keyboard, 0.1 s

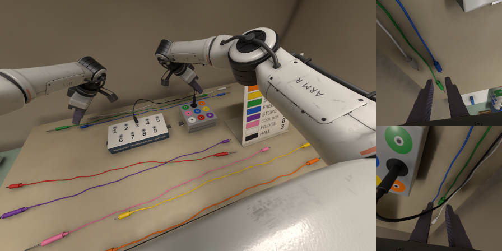R 51 382 570, 50 80 34, -56 0 83, 26. L -468 396 377, -63 77 -9, 14 0 -99, 26. Base. Camera 1303, 0 76 65, 100 0 0

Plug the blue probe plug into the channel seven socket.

L> d1 f10 j1
